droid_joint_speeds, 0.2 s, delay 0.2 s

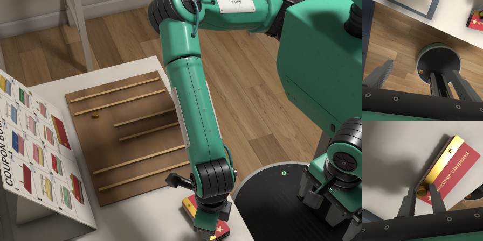R joints 117 -4 -124 86 -57 61 122, 546 101 42, 0 -1 -100, -75 -66 1, 27. L joints 111 63 -79 127 -64 107 -111, 401 280 233, 0 0 -100, 0 -100 0, 110. Torso joints 554. Base. Camera 905 539 1059, -36 -56 -75, -84 54 0

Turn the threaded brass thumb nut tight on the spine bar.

[-0.22, 0.11, 0.28, 0.00, -0.32, 0.24, -2.03, 0.76, 0.00, 0.00, 0.00, 0.00, 0.00, 0.00, 0.00, 0.00, 0.000, 0.000, 0.000, 0.00]
